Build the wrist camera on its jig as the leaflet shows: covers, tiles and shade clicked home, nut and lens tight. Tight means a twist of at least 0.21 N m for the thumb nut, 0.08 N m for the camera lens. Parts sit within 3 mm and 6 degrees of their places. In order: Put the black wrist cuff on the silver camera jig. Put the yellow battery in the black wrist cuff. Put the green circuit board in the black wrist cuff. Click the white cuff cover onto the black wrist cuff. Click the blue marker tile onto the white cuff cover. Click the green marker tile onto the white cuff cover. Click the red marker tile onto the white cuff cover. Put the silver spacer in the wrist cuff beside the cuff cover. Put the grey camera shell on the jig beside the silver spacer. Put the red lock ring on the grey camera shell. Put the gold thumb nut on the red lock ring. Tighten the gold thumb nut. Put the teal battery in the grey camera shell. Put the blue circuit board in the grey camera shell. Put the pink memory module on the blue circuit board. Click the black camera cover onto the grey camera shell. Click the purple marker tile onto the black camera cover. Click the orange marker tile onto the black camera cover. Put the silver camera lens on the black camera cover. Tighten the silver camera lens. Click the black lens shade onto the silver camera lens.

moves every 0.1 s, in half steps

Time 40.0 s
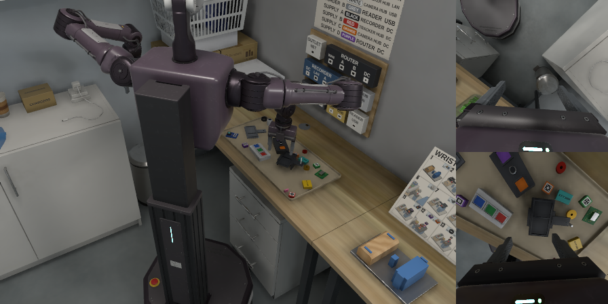C538 R554751577500600499594500465083e594652522 L393721647500600500405500532110e356618592

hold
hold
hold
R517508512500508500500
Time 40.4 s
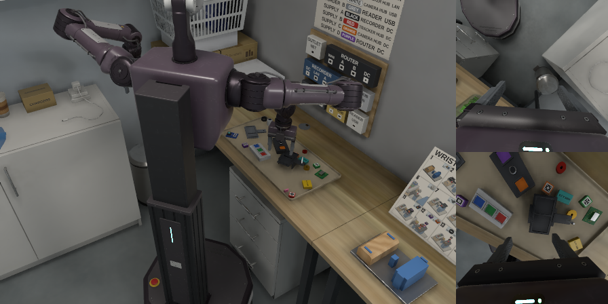C538 R554752577500600500593500464083e594652523 L393721647500600500405500532110e356618592

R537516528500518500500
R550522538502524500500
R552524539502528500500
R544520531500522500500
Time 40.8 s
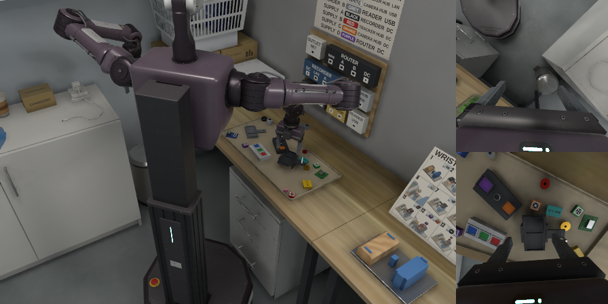C538 R565757585500600500585500447083e593653525 L393721647500600500405500532110e356618592

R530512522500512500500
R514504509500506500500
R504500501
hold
